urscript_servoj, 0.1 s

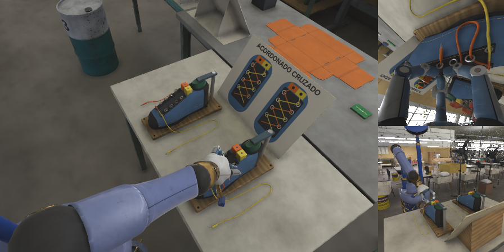R joints 60 26 59 123 17 6 -154, 582 10 134, 64 28 -72, -54 83 -15, 10, tips 0 -13 132, 12 7 132, -11 7 132. Torso joints 454. Base. Camera 279 -277 856, 31 53 -79, 86 -50 0
servoj([1.0409, 0.4475, 1.0309, 2.1396, 0.2927, 0.0973, -2.6813])
rq_move(236)
set_thumb([0.000, -0.013, 0.132])
set_index([0.012, 0.007, 0.132])
set_middle([-0.011, 0.007, 0.132])
set_torso([0.454])
set_base([0.000, 0.000, 0.0000])

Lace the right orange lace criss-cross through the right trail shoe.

servoj([1.0778, 0.4242, 1.0656, 2.1444, 0.2993, 0.1181, -2.6769])
set_index([0.012, 0.007, 0.133])
set_base([0.000, 0.000, -0.0006])
